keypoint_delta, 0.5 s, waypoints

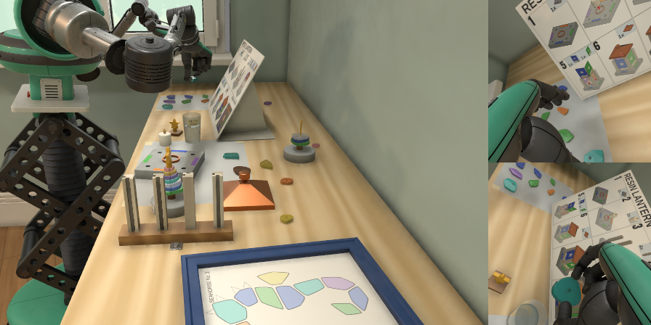R -154 279 1279, -1 100 0, 27 0 96, 19, tips 17 23 107, 17 69 108, 6 45 64, -10 42 58, -22 41 52. L -272 278 1594, -5 100 -2, -94 -5 -35, 96, tips 15 12 123, 21 -106 124, 4 -106 125, -13 -107 122, -28 -104 102. Base. Camera 1268, 0 40 92, 100 0 0

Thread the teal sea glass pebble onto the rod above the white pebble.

R669507395505500515499501484t500502499i501495498m500500500r500500500l501499501 L500500500500500500500500500 B500500500
